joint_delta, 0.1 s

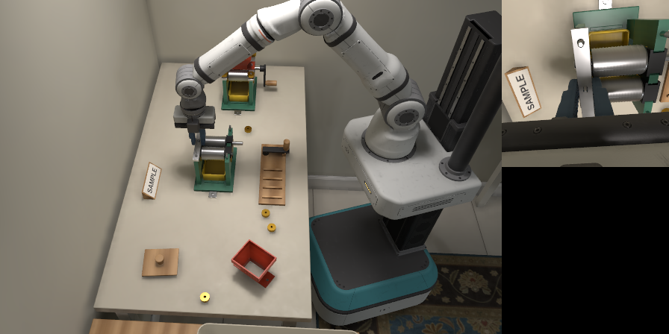R joints 13 36 93 -1 52 96, 621 -138 134, -1 0 -100, -95 31 1, 17. Torso joints 482. Base. Camera 711 799 1142, -16 -61 -77, -96 26 -1

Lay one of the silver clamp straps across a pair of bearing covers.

R501500501501499499511
